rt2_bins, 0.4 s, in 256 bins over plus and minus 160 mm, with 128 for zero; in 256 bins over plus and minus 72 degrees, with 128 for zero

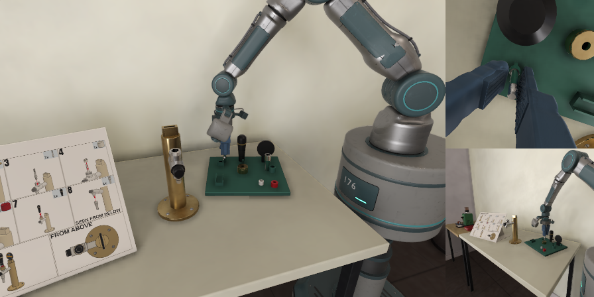R 502 -298 65, 1 0 -100, 29 96 0, 15. Base. Camera 823 519 497, -32 -84 -43, -93 36 -2

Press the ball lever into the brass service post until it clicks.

0 128 127 128 128 128 128 255 128 128 128
